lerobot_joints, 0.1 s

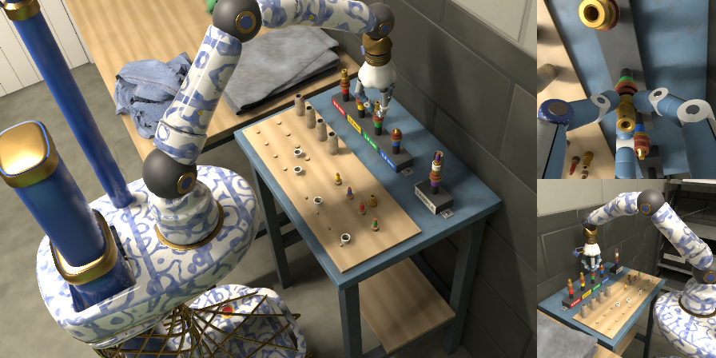R joints -21 41 -25 81 18 62 37, 596 52 109, 0 0 -100, 72 -69 0, 14, tips 0 -15 146, 13 8 146, -14 6 146. Torso joints 498. Base. Camera 1 -877 1101, 19 65 -74, 89 -43 -14
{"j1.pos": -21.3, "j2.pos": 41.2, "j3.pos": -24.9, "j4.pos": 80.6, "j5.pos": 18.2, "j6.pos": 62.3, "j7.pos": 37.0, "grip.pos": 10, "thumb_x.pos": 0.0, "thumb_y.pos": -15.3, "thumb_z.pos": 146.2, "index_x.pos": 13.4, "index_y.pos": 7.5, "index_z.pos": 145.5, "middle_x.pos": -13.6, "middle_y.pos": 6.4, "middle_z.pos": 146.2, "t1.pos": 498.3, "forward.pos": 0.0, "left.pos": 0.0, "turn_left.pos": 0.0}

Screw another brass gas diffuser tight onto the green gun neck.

{"j1.pos": -25.3, "j2.pos": 42.8, "j3.pos": -31.5, "j4.pos": 80.3, "j5.pos": 23.4, "j6.pos": 63.5, "j7.pos": 65.2, "grip.pos": 0, "thumb_x.pos": 0.0, "thumb_y.pos": -4.9, "thumb_z.pos": 141.3, "index_x.pos": 1.7, "index_y.pos": 2.4, "index_z.pos": 138.7, "middle_x.pos": -0.6, "middle_y.pos": -1.3, "middle_z.pos": 139.1, "t1.pos": 498.2, "forward.pos": 0.0, "left.pos": 0.0, "turn_left.pos": 0.0}
